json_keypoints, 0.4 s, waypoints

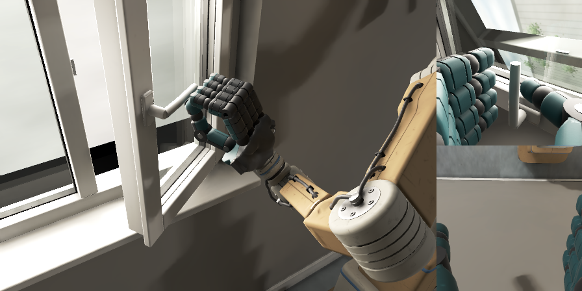R 288 -337 1487, 0 0 -100, 0 100 0, 156, tips 0 -96 181, 43 93 184, 14 93 184, -14 93 184, -43 93 184. L 298 581 1403, 68 46 58, 50 29 -82, 31, tips 0 28 179, 43 -28 183, 14 -28 183, -14 -28 183, -43 -28 183. Camera -281 929 1819, 65 -44 -62, -53 -85 4
{"right": {"points": [288.4, -336.8, 1606.8, 288.2, -425.2, 1486.9, 288.2, -248.8, 1486.7], "thumb": [0.0, -95.8, 180.6], "index": [42.7, 92.9, 183.7], "middle": [14.2, 92.9, 183.7], "ring": [-14.2, 92.9, 183.7], "little": [-42.7, 92.9, 183.7]}, "left": {"points": [216.9, 526.2, 1333.3, 310.8, 588.5, 1381.8, 285.5, 573.7, 1423.3], "thumb": [0.0, 28.3, 179.2], "index": [42.7, -28.3, 183.0], "middle": [14.2, -28.3, 183.0], "ring": [-14.2, -28.3, 183.0], "little": [-42.7, -28.3, 183.0]}}

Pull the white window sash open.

{"right": {"points": [288.9, -336.8, 1606.7, 288.7, -425.3, 1486.9, 288.7, -248.9, 1486.5]}, "left": {"points": [178.5, 500.2, 1326.2, 288.1, 572.3, 1343.1, 235.9, 543.6, 1437.2], "thumb": [0.0, 62.0, 180.4], "index": [42.7, -59.8, 183.6], "middle": [14.2, -59.8, 183.6], "ring": [-14.2, -59.8, 183.6], "little": [-42.7, -59.8, 183.6]}}
